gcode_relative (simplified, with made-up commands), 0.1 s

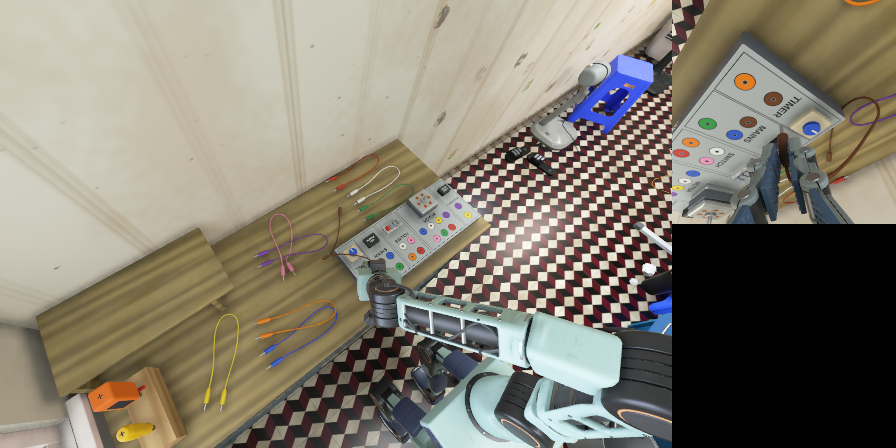R 480 48 146, 45 -35 -82, 56 83 -5, 11. Base. Camera 314 325 952, 36 -30 -88, -58 -81 4

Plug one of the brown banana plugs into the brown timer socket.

G91 G1 X1.3 Y-1.4 Z-14.6 A0.1 B-0.6 C-0.8 S0.0
